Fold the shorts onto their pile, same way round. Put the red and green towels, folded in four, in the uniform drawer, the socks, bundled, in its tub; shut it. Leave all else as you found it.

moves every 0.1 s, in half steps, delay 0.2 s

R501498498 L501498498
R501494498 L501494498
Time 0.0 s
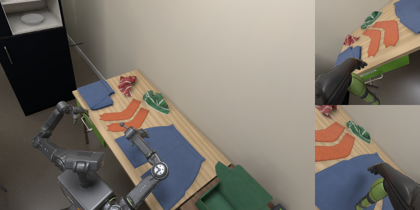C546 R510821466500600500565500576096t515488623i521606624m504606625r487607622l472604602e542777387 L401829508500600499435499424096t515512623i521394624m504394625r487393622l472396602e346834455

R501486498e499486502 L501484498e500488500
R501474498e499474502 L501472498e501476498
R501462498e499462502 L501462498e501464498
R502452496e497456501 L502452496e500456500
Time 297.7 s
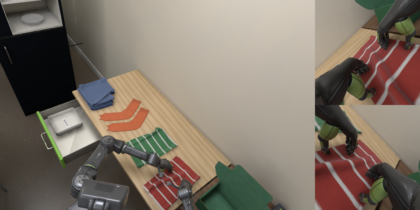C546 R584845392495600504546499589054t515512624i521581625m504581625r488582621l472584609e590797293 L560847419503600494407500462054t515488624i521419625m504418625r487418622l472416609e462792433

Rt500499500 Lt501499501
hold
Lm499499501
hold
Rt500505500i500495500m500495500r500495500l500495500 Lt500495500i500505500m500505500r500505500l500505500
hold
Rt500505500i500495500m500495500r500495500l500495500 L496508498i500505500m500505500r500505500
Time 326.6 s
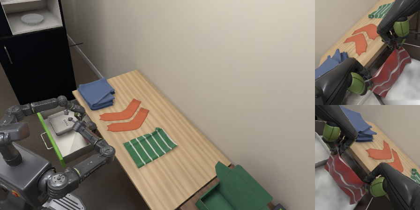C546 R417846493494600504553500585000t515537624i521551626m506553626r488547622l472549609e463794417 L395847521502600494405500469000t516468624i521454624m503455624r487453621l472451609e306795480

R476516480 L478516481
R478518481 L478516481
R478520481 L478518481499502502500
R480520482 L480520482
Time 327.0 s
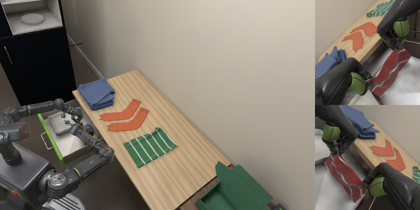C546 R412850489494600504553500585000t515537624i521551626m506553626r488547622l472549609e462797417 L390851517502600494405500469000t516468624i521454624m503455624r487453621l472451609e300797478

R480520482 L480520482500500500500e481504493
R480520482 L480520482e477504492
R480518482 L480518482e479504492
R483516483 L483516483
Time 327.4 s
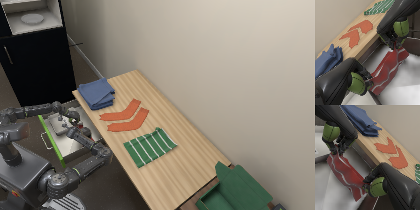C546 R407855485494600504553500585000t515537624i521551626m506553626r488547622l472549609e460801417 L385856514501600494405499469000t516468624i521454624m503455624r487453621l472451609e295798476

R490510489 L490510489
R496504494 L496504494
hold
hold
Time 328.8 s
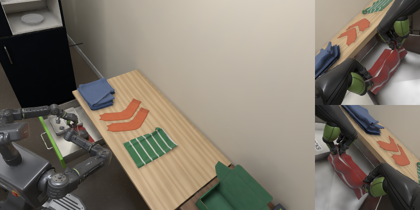C546 R404858483494600504553500585000t515537624i521551626m506553626r488547622l472549609e458804417 L382860511501600494405499469000t516468624i521454624m503455624r487453621l472451609e291799475

R487514485 L488514488
R487514485 L487514485
R486514487 L487514485
R484514486e491502505 L486514487
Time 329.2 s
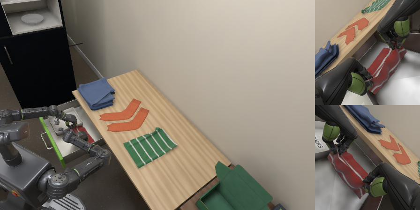C546 R402861481494600504553500585000t515537624i521551626m506553626r488547622l472549609e457806416 L380862509501600494405499469000t516468624i521454624m503455624r487453621l472451609e289800474

R486516487e492504503 L486516487
R488514488 L488516488
R489516486 L488514488
R486516487 L486514487
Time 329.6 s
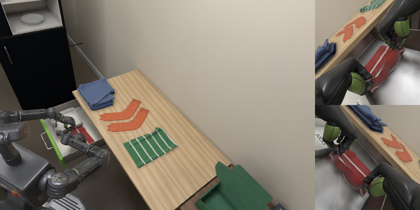C546 R399864478494600504553500585000t515537624i521551626m506553626r488547622l472549609e455807417 L377866507501600494405499469000t516468624i521454624m503455624r487453621l472451609e286801472

R486516487 L487516485
R488516488 L489516486
R488516488 L488516488
R488516488 L487518490
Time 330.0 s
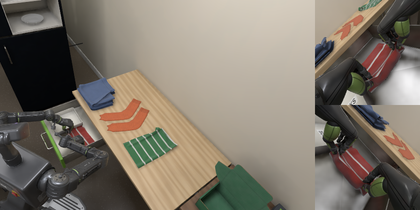C546 R396869476494600504553500585000t515537624i521551626m506553626r488547622l472549609e453810416 L374870504501600494405499469000t516468624i521454624m503455624r487453621l472451609e284802470

R488516488 L488516488
R488518488 L488516488
R488518488 L488518488
R488516488 L490518489
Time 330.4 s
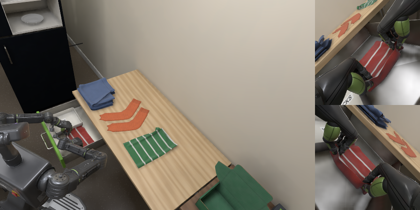C546 R393873474494600504553500585000t515537624i521551626m506553626r488547622l472549609e451813416 L371874502502600494405499469000t516468624i521454624m503455624r487453621l472451609e282804469

R490516489 L490516489
R494514490 L491512491
R494510493 L494508493
hold
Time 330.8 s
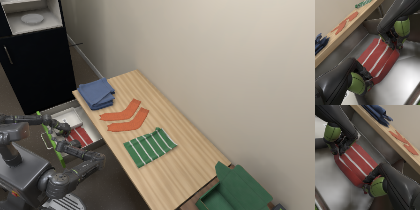C546 R390877472494600504553500585000t515537624i521551626m506553626r488547622l472549609e448816415 L368878500501600494405499469000t516468624i521454624m503455624r487453621l472451609e280805467

L499500497
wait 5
Rt505538480 Lt503463483
Rt503527487i499486493m499495496r499506501l499505501 Lt502472489i498510494m502502497r500494501l499495501
Rt501505497i500504499m498507499r499513501l498516501 Lt500492498i500491500m501487501r499484501l499486501
Rt500488500i499516500m499512499r499522500l500521500 Lt499507501i500481502m500478502r500481501l500478500
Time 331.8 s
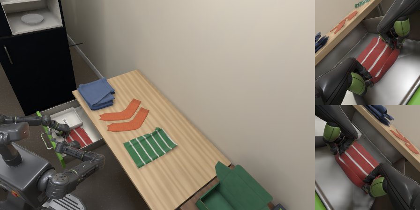C546 R390878471494600504553500585000t515537624i521551626m506553626r488547622l472549609e448817415 L367880499501600494405499469000t516468624i521454624m503455624r487453621l472451609e279805467

Rt499484501i498519501m499514500r500519500 Lt499511501i501479501m500482501r501487500l501483500
Rt499482501i497517499m500513500r501511499 Lt499514502i501482500m500485500r501491499l501492499
Rt500493500i499507499m500506500r501504500l501504499 Lt500506500i500492499m501494499r500494499l501496499
Ri499501499 Li500498500
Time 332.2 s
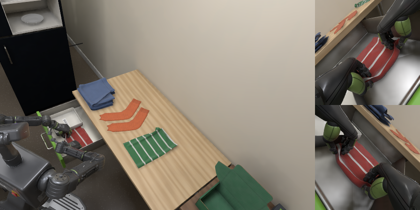C546 R390878471494600504553500585018t515530624i522563626m504564625r487566622l472568610e448817415 L367880499501600494405499469019t515471624i521437626m503436626r487435622l471431610e279805467

hold
Li500501500
Li500501500
hold
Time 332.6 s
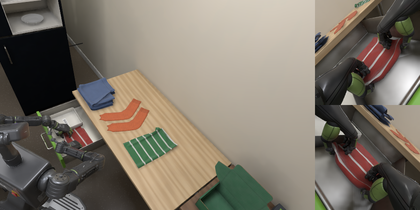C546 R390878471494600504553500585032t515523624i521570625m504570625r488570622l473572609e448817415 L367880499501600494405499469031t515477624i521430625m504430625r487429621l472427609e279805467

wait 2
R500488496500498500500 L500488496
R498474495e503486508 L498474495
R496460494e503480512 L498460495
R496452494e503480512 L497450496501498498500
R497446496e506480511 L497446496
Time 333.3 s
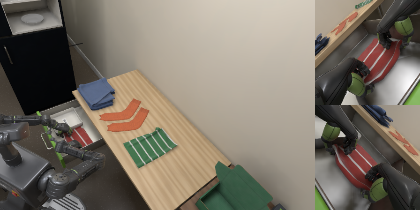C546 R389875470494600504552500585032t515523624i521570625m504570625r488570622l473572609e448815416 L367876499501600494405499469031t515477624i521430625m504430625r487429621l472427609e278804466

R501446498e504478511 L500446496
R503446499e504478511 L502446496
R503446499e504478511 L503446499
R502446501e503476512 L504446500
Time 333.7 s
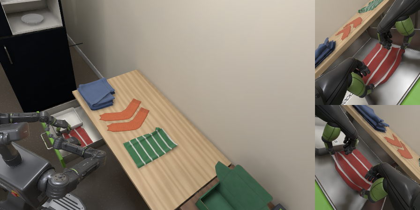C546 R389863470495600504552500585032t515523624i521570625m504570625r488570622l473572609e450811418 L367865498502600494405500469031t515477624i521430625m504430625r487429621l472427609e275800467

R504446502 L504446500
R505446503 L504446500
R507446503 L505446503
R507448503 L507446503
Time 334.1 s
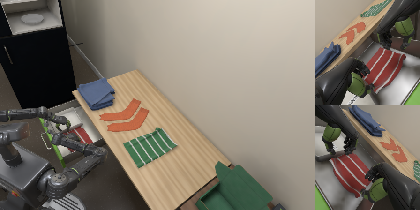C546 R389852471494600504552500585032t515523624i521570625m504570625r488570622l473572609e451806420 L367854499502600494405500469031t515477624i521430625m504430625r487429621l472427609e274795467

R507450503 L509448504e506480510
R507458503 L508458502e506480510
R505470503 L506470501
R504484500 L503484499
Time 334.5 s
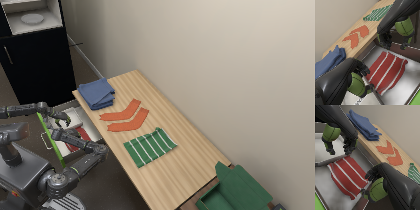C546 R391841472494600504552500585032t515523624i521570625m504570625r488570622l473572609e452801422 L369843500502600494405500469031t515477624i521430625m504430625r487429621l472427609e274791469

L503492499
R501498498
hold
R501496498t500493500i500507500m500507500r500507500l500507500 L501496498t500507500i500493500m500493500r500493500l500493500
R508484502t500488500i500512500m500513500r500512500l500512500 L506482501500498500500t500512500i500488500m500488500r500488500l500489500
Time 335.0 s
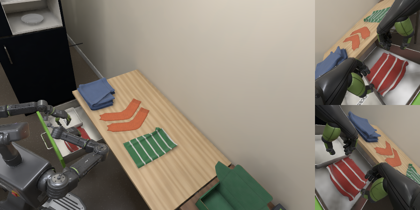C546 R391838472495600504552500585032t515523624i521570625m504570625r488570622l473572609e453799422 L369840501502600494405500469031t515477624i521430625m504430625r487429621l472427609e275790470

R519470507500496500500i500511500 L514466504500496500500
R532454511500492500500r500507499l500506500e527466495 L523448507499492502500l500494500
R542442515499492502500l500502500e536460490 L532436511499490502500
R548440520499490502500e537460487 L537436511500490500500i500499500
